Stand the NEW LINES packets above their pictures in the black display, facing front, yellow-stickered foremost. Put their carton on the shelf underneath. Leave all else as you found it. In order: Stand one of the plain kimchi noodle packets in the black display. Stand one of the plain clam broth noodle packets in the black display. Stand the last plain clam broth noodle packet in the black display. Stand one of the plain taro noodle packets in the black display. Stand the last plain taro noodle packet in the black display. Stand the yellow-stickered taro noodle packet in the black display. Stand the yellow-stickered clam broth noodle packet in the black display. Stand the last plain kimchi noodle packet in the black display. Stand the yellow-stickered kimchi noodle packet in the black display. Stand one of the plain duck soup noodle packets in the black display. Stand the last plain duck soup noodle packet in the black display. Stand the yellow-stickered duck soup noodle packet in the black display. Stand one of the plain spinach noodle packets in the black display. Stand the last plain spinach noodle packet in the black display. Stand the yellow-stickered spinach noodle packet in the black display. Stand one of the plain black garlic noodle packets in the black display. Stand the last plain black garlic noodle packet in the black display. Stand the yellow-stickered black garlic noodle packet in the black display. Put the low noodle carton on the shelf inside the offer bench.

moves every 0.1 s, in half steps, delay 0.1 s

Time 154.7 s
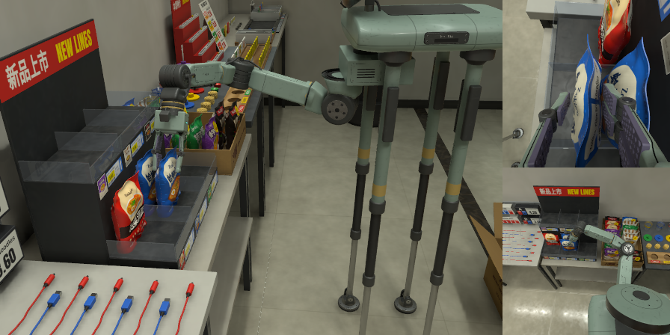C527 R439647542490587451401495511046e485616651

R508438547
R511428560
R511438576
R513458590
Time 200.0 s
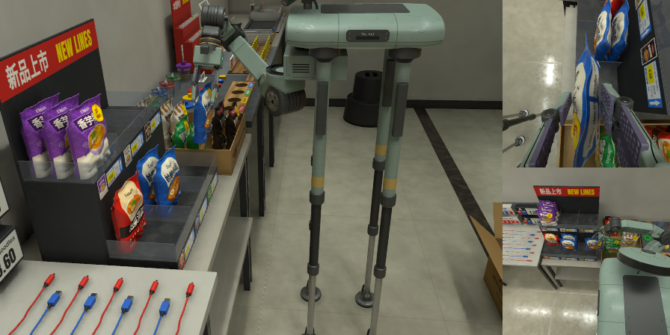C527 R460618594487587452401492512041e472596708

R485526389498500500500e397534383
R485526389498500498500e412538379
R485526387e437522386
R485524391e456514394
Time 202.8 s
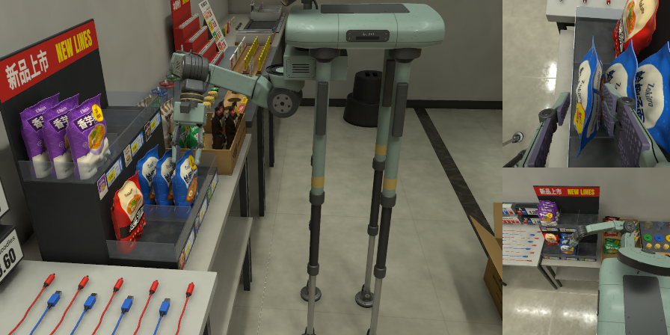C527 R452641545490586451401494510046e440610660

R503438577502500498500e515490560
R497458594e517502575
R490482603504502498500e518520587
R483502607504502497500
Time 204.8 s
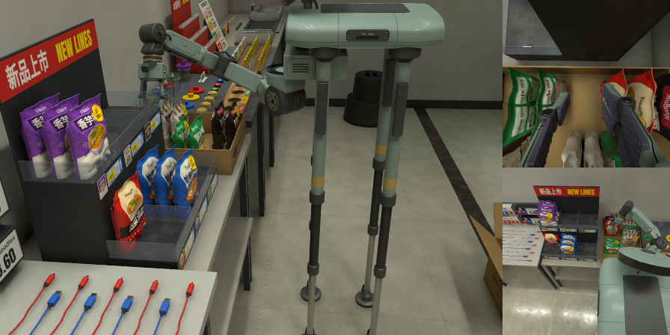C527 R408640638496593463401500511046e467628717

R428508526504502500500e488472482
R449506518e486488484
R473504509
hold
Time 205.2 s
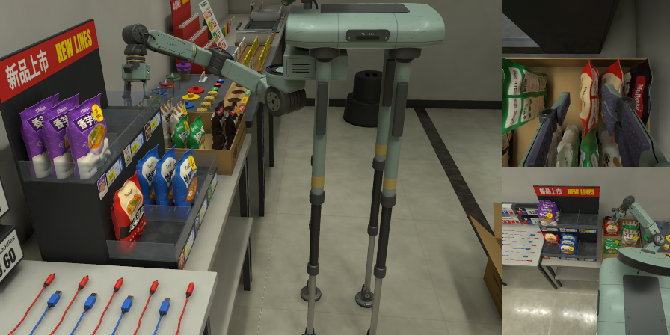C527 R395641644497594465401501512046e464622713

hold
hold
R500524498
R498548496502502500500
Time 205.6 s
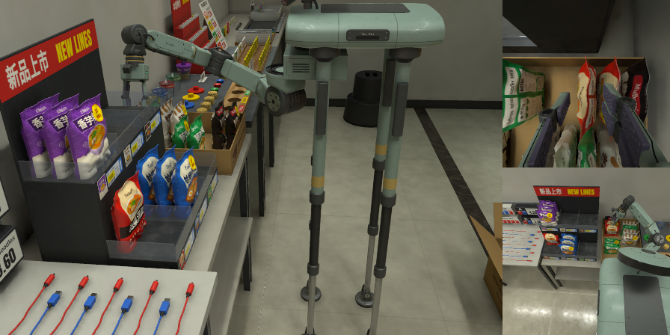C527 R394642644496594466401500512046e463622713

R498560496
R500560498
R500554500
R500546500
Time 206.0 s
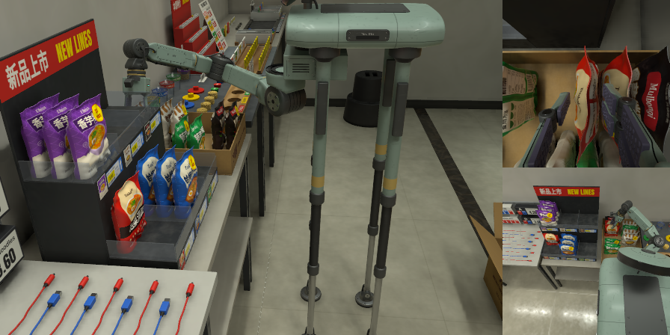C527 R394655643496594466401500513045e464629715

R500530500
R500514500
R500506500
hold
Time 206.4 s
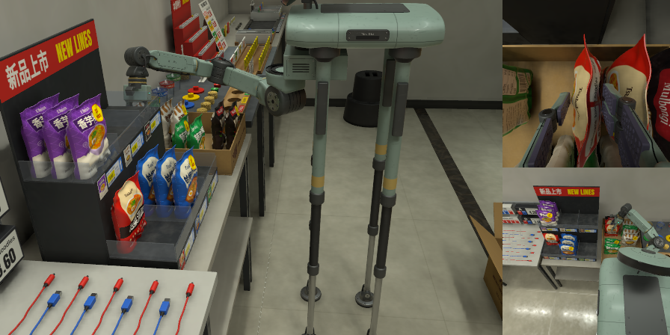C527 R394660643496594466401500513046e465632716

hold
R500500500500500500491
hold
hold
hold
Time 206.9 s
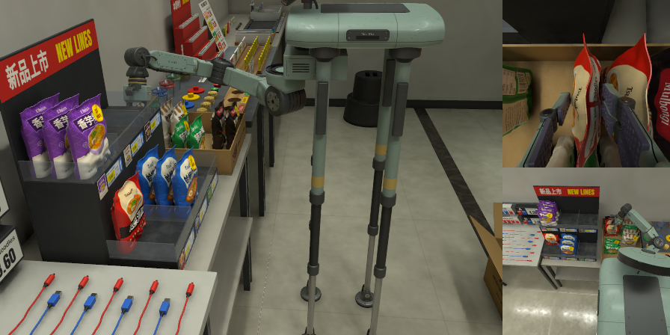C527 R394660643496594466401500513044e465633716

hold
hold
hold
R500500500500500500496
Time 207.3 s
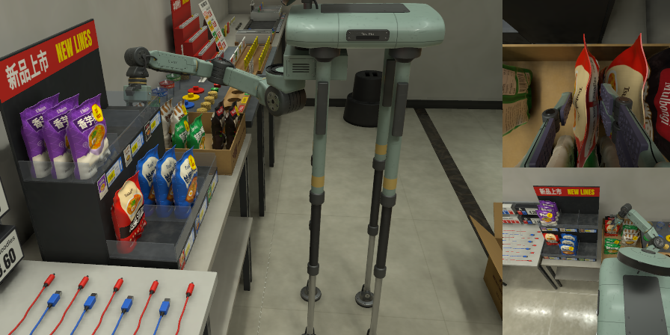C527 R394660643496594466401500513039e465633716

hold
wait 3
R500474500
R500446500
R500418500
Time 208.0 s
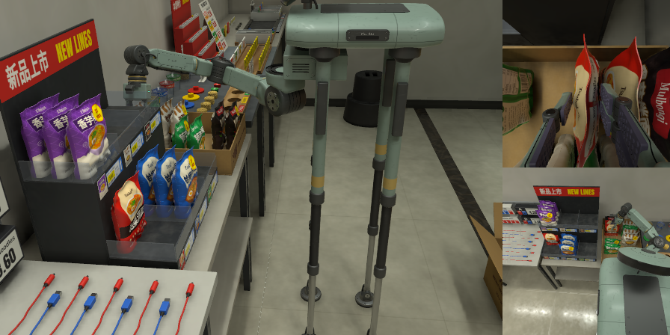C527 R394657643496594466401500513039e465632715

R502402500
R506392499
R513394495e504430482
R523396491e516420486
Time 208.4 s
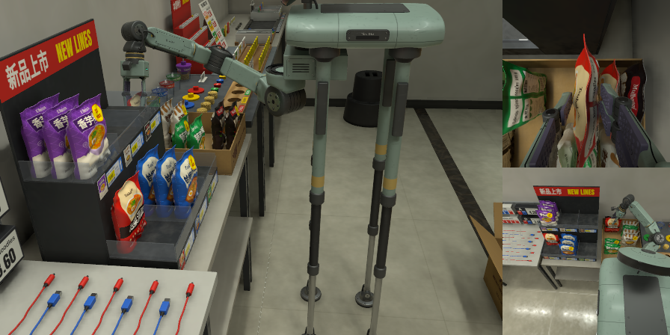C527 R395636643496594466401500513039e463620712

R538400486e520430488
R555412482e521448494
R569424478e526458501
R580440473
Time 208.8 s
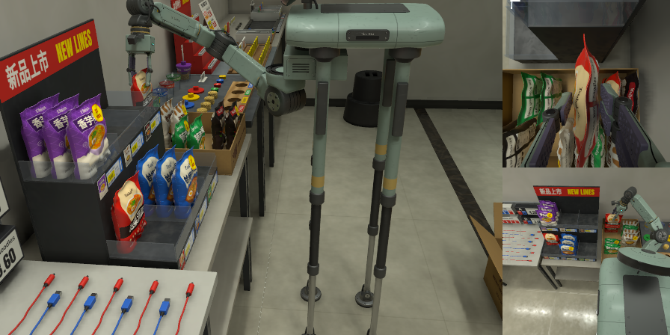C527 R405615640495594467401500513039e467605709

R590450469500498502500
R597462467
R597474465e519494512
R596486457
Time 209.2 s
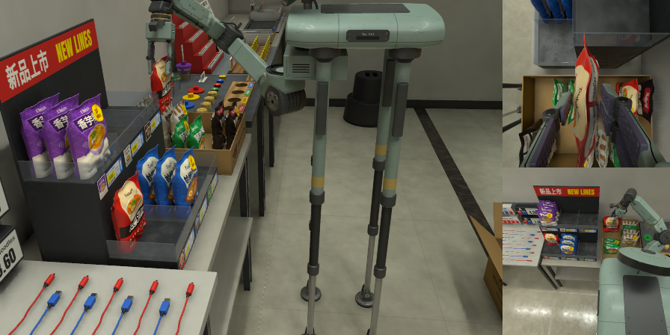C527 R427604632494594467401498513039e475598712

R587494446
R565490425
R539482408498500500500
R519476395e446474429
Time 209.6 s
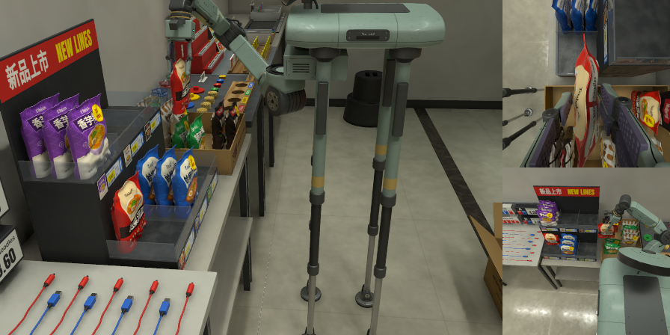C527 R441602619494594467401498513039e476595711

R507472394500500502500e428488413
R499470393e427492401
R497472395e436494398
R496474397e450490399
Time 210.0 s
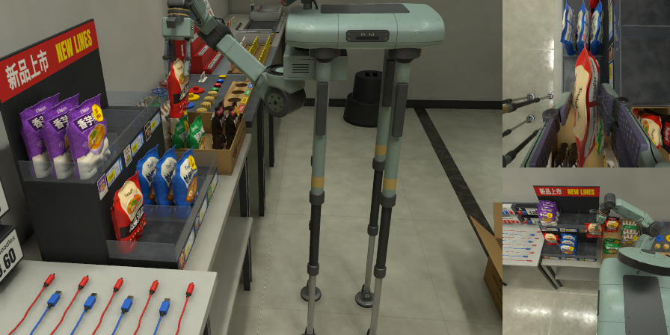C527 R442596593494594467401498513039e459589686

R495478395498500502500e460490394
R495482393e469492393
R495486395e480490397
R493488394e483498393
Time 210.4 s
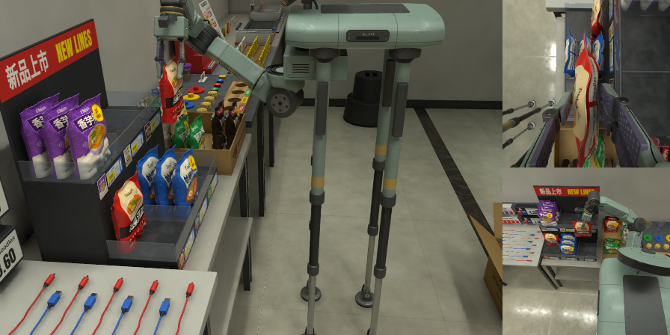C527 R441592573494594467401498512039e453588669

R493492392500500504500e491498392
R493496390e503494396
R495498391e507504392
R495500391e513508389
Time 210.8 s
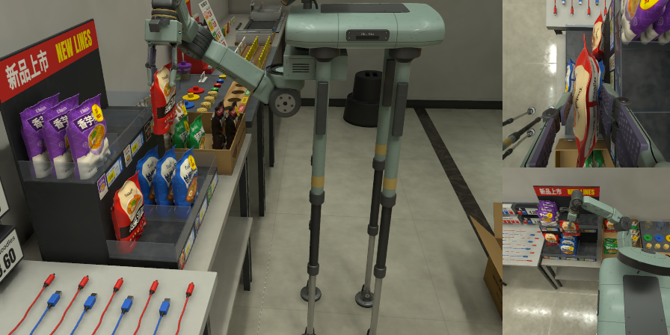C527 R440590549493594468401496512039e451586645

R493502390498500502500e525502392
R493502390
R493504392
R493516394498500504500
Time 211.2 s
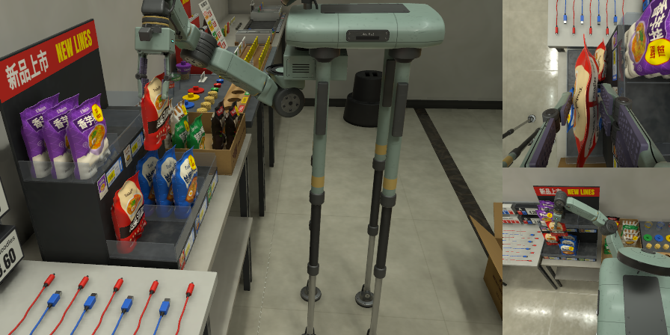C527 R438591522493594467401497512039e460586613

R492530398
R492552414
R492576431
R492596453
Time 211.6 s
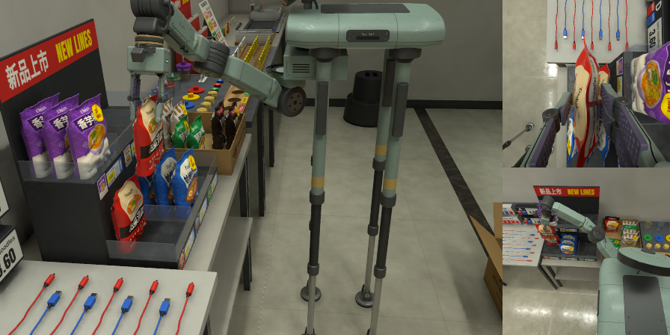C527 R438599505491594467401495512039e468589599

R493604473
R493602491500500500500
R496596502
R498574504
